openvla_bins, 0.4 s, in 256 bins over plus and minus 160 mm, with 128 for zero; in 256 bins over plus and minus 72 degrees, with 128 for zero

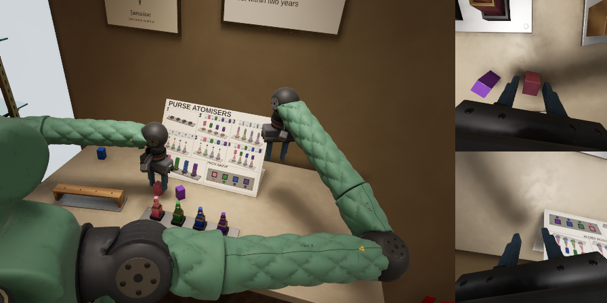R 165 18 1104, -6 84 55, -99 3 -17, 40. L -251 121 1160, -6 84 55, -88 -30 36, 45. Base. Camera 1638, 6 -84 -54

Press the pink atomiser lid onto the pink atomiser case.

128 128 128 128 128 128 93 128 129 128 128 128 128 104 128 128 128
